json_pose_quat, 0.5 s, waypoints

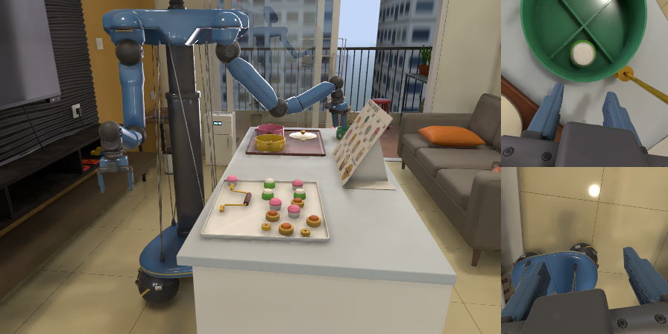R 451 -271 808, 5 0 -100, 0 -100 0, 94. L 50 797 907, -1 18 -98, 94 35 5, 51. Base. Camera 1843 7 1361, -93 16 -34, 18 98 -1
{"right": {"position": [0.451, -0.271, 0.808], "rotation": [0.002, 1.000, 0.001, 0.025], "gripper": 0.094}, "left": {"position": [0.050, 0.797, 0.907], "rotation": [0.057, -0.566, -0.819, -0.069], "gripper": 0.051}, "base": [0.000, 0.000, 0.000]}

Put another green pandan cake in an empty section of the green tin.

{"right": {"position": [0.452, -0.271, 0.807], "rotation": [0.001, 1.000, 0.001, 0.025]}, "left": {"position": [0.148, 0.629, 0.903], "rotation": [0.111, -0.680, -0.708, -0.157]}}
